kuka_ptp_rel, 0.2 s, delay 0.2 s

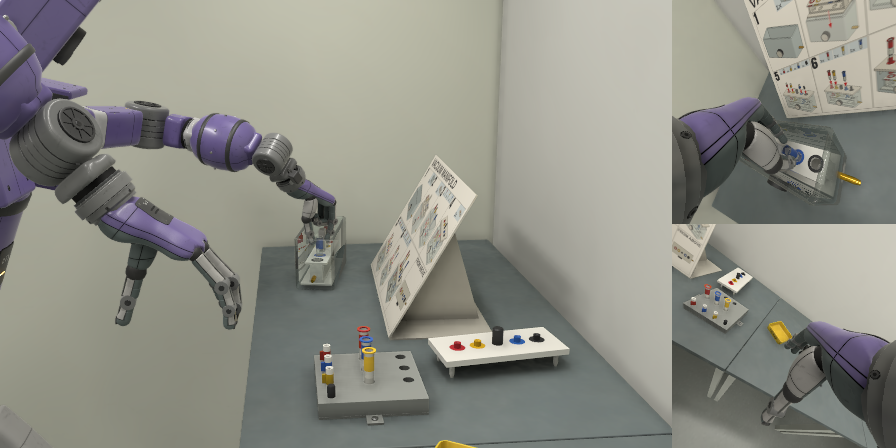R joints 37 147 -29 143 70 -12 68, 362 -323 240, 0 0 -100, 100 0 0, 96, tips 15 -12 123, 21 106 124, 4 106 125, -13 107 122. L joints 103 74 -88 96 51 -60 67, 547 451 101, 0 0 -100, -84 -54 0, 12, tips 15 -27 125, 15 -67 126, 6 -43 72, -10 -41 66. Torso joints 418. Base. Camera 498 -1072 537, 5 96 -26, 100 -6 -2

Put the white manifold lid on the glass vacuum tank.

L: PTP_REL {A1 2.57, A2 -0.26, A3 2.36, A4 1.43, A5 1.74, A6 -5.38, A7 -0.79}
L: GRIP(12.0)
